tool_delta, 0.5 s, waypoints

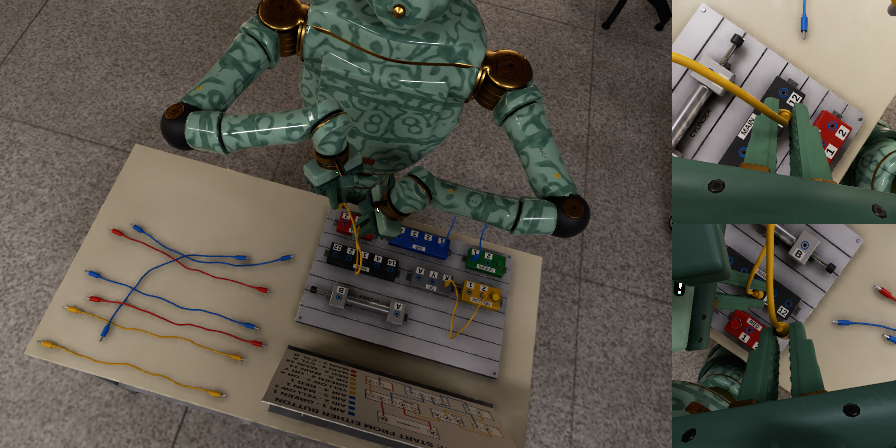R 88 950 496, 18 95 -26, -84 1 -54, 10. L 143 1058 477, -48 87 -7, -13 1 99, 10. Base. Camera 2083, 8 90 42, 100 -9 0

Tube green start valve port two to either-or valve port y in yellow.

R582409601514512465490 L331458411499500501490 B500500500
